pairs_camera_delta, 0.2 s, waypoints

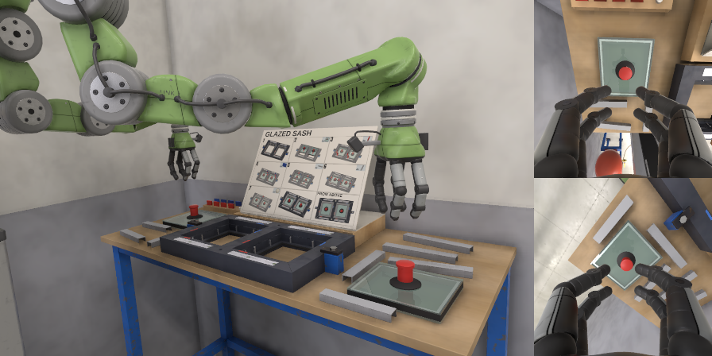R 241 55 680, 6 99 16, -8 -15 98, 34, tips 18 -25 147, 18 25 147, -18 25 147, -18 -25 147. L -286 -9 1291, 6 99 16, 76 5 -65, 34, tips 18 25 147, 18 -24 147, -18 -24 147, -18 24 147. Base. Camera 351, -7 -99 -16

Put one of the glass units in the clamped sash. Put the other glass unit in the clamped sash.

R: position x=-1 y=-1 z=-1 rotation rx=+0.0 ry=+0.0 rz=-0.1 grip=+1 thumb thumb_x=+0 thumb_y=+0 thumb_z=+0 index index_x=+0 index_y=+0 index_z=+0 middle middle_x=+0 middle_y=+0 middle_z=+0 ring ring_x=+0 ring_y=+0 ring_z=+0 | L: position x=-1 y=+0 z=-1 rotation rx=+0.0 ry=+0.0 rz=-0.1 grip=+1 thumb thumb_x=+0 thumb_y=+0 thumb_z=+0 index index_x=+0 index_y=+0 index_z=+0 middle middle_x=+0 middle_y=+0 middle_z=+0 ring ring_x=+0 ring_y=+0 ring_z=+0 | base forward=+18 left=-5 turn_left=+0.0
